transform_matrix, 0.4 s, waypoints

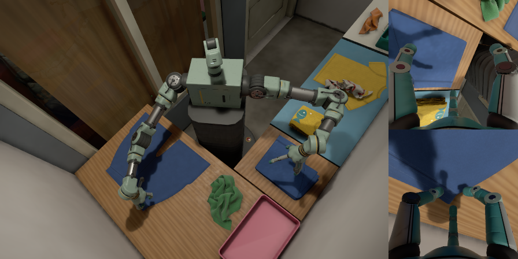R 634 -362 850, 0 0 -100, 54 84 0, 44, tips 0 -30 146, 26 15 146, -26 15 146. L 347 389 976, 4 -39 -92, 32 -87 38, 142, tips 0 82 147, 71 -41 147, -71 -41 147. Base. Camera 804 192 2204, -42 -22 -88, -18 97 -16
right matrix: -0.841 0.540 -0.001 0.634 0.540 0.841 0.004 -0.362 0.003 0.003 -1.000 0.850; gripper: 0.044; thumb: 0.000 -0.030 0.146; index: 0.026 0.015 0.146; middle: -0.026 0.015 0.146
left matrix: 0.948 0.316 0.039 0.347 0.306 -0.868 -0.392 0.389 -0.090 0.384 -0.919 0.976; gripper: 0.142; thumb: 0.000 0.082 0.147; index: 0.071 -0.041 0.147; middle: -0.071 -0.041 0.147
base: 0.000 0.000 0.000

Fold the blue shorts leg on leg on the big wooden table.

right matrix: -0.841 0.540 -0.001 0.634 0.540 0.841 0.005 -0.362 0.004 0.004 -1.000 0.850; thumb: 0.000 -0.031 0.146
left matrix: 0.967 0.246 -0.069 0.384 0.155 -0.779 -0.607 0.246 -0.203 0.577 -0.791 0.930
